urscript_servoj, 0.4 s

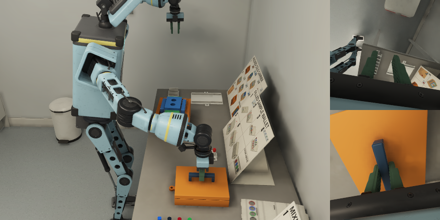R joints 72 68 -71 55 -95 79 -7, 439 -647 82, 1 0 -100, 12 99 0, 18. L joints -18 120 32 97 116 -88 108, 413 443 356, 1 0 -100, 100 -6 1, 32. Torso joints 510. Base. Camera 253 -1684 1036, 3 86 -51, 100 -5 -2
servoj([1.2607, 1.1786, -1.2445, 0.9674, -1.6505, 1.3721, -0.1166]) # right
rq_move(214) # right
servoj([-0.3115, 2.0946, 0.5578, 1.6965, 2.0274, -1.5293, 1.8872]) # left
rq_move(182) # left
set_torso([0.510])
set_base([0.000, 0.000, 0.0000])

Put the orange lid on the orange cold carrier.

servoj([1.2948, 1.2112, -1.2339, 1.0287, -1.6602, 1.4223, -0.0944]) # right
rq_move(255) # right
servoj([-0.3098, 2.0923, 0.5569, 1.6976, 2.0263, -1.5301, 1.8868]) # left
